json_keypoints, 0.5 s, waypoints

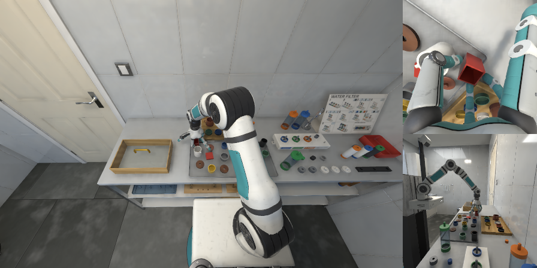R 580 219 59, 0 0 -100, 94 -34 0, 56, tips 0 -36 147, 111 -36 131, 22 29 147, -21 29 146, -111 -36 131. Base. Camera 20 187 820, 64 -1 -77, -1 -100 0
{"arm": {"points": [580.4, 219.3, 178.7, 544.4, 232.0, 58.7, 616.2, 206.1, 58.6], "thumb": [0.0, -36.4, 146.9], "index": [111.4, -36.3, 130.6], "middle": [21.5, 29.3, 146.7], "ring": [-21.1, 29.0, 146.4], "little": [-111.3, -36.2, 130.7]}, "base": [0.0, 0.0, 0.000]}

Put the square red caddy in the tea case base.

{"arm": {"points": [580.2, 219.1, 178.7, 552.4, 229.0, 58.6, 608.2, 208.9, 58.7], "thumb": [0.0, -27.9, 146.9], "index": [113.5, -36.6, 128.5], "middle": [16.5, 22.3, 146.7], "ring": [-14.4, 20.1, 146.4], "little": [-113.3, -36.9, 128.5]}, "base": [-0.3, 0.2, 0.000]}
